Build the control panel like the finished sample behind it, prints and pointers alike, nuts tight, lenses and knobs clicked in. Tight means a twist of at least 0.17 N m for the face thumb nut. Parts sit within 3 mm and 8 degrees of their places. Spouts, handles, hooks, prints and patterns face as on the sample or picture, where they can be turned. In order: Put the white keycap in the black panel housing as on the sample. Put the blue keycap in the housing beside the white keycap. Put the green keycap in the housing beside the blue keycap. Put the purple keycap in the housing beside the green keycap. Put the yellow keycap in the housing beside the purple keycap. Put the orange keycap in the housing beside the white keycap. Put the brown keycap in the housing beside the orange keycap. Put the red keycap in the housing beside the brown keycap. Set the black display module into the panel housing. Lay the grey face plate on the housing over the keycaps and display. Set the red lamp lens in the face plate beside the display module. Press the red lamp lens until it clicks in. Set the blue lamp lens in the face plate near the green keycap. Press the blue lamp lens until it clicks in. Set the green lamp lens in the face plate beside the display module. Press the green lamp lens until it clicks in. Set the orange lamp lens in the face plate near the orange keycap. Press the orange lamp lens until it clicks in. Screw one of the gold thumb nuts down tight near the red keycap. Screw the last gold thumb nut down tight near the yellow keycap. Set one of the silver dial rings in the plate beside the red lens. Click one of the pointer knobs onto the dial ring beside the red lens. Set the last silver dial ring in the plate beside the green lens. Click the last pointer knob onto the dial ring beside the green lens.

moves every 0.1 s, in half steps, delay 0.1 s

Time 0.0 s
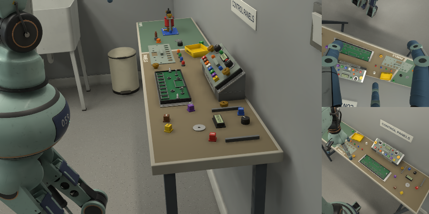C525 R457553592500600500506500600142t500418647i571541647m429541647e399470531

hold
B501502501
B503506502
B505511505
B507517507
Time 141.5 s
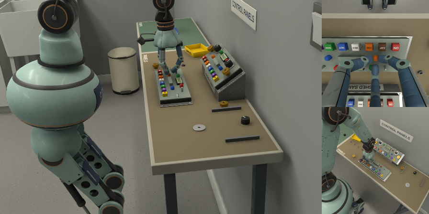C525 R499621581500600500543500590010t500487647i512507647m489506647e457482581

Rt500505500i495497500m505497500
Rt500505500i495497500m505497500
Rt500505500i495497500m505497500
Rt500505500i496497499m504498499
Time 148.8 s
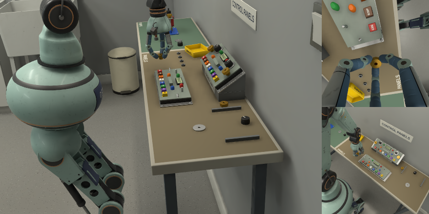C525 R496615606500600501418499557019t500484646i516509646m484509646e451479590

R535506446498454500500t500510495i487493493m512494494
R523510466498470500500i486492493m513493494
R510514482498484500500
R503510494
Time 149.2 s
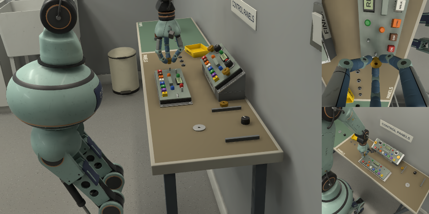C525 R501617597499600500406499535018t500484646i516509646m484509646e456481588

Ri486492492
hold
hold
R500502500
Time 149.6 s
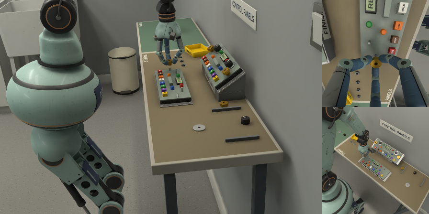C525 R501618597500600500406500535018t500484646i516508646m484509646e456481588

R500506500
R500510502
R500510502
R500510500
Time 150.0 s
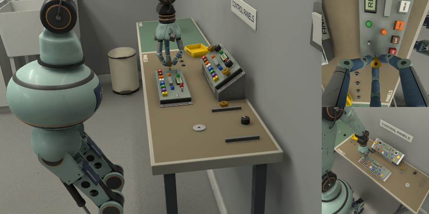C525 R501619598500600500406500535018t500484646i516508646m484509646e457482588

R500510500
R500510500
R500510500
R500508500
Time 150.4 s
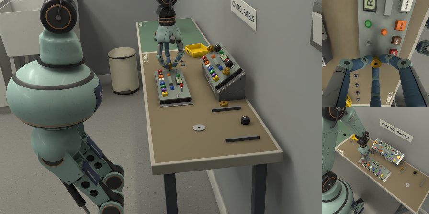C525 R501622597500600499406500535018t500484646i516508646m485509646e459483589

R500504500
Rt500509496i487493493m510495495
Rt500507497i488494494m509496496
Rt500506498i490495495m508496497
R500500500500510500500t500510495i484492491m513493493
R500500500500528500500t500514493i480489488m517491490
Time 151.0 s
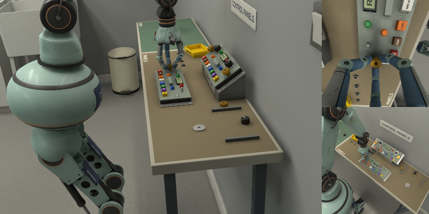C525 R501622597500600500407500536019t500484646i516508646m485509646e460484589

R500502500500556500500t500513494i482491490m515491492
R500500502500586500500t500510496i484493492m512493494
R500500502500602500500m511493494
R500500500500608500500t500512494i482492490m513492493
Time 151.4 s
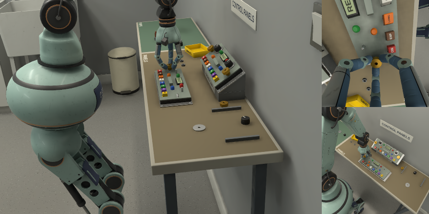C525 R501622597499600500435500576018t500484646i517508646m486509646e460484589

R500500500500608500500t500514493i480491489m515491492
R500500502500608498500t500516492i478490487m517490490
R502500502500610498500
R502500502502610500500
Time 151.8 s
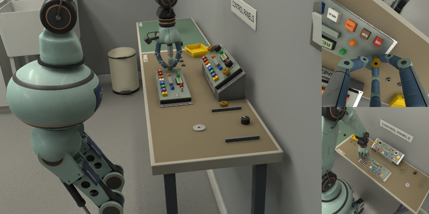C525 R501622597500600499511501599018t500484646i516507646m486508645e459484589

R502500502502610500500
R502500502500610500500
R502500502500608500500
R504500503500610500500
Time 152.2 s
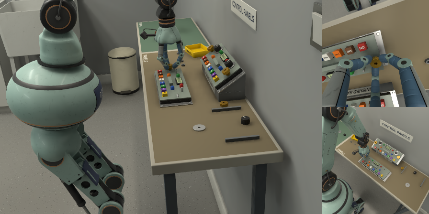C525 R500622597499600500580501560018t500484646i516507646m485508645e460484588

R504500503500610498500
R504500503500608498500
R504500503500608500500
R504500501500608500500
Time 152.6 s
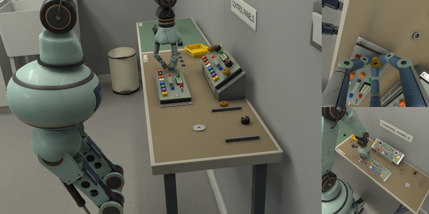C525 R500622597499600500598501483018t500484646i516508646m485508646e460484589

R504500501500610498500
R504500501500610498500
R504500501500612498500
R504500501500610500500
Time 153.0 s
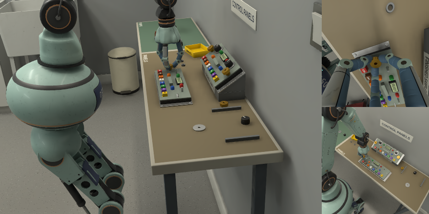C525 R500622597499600500554500416018t500484646i516508646m485508646e460484589

R504500501500608500500
R502500498500610500500
R502500498500610498500
R502500498498610500500i480490488m518492490
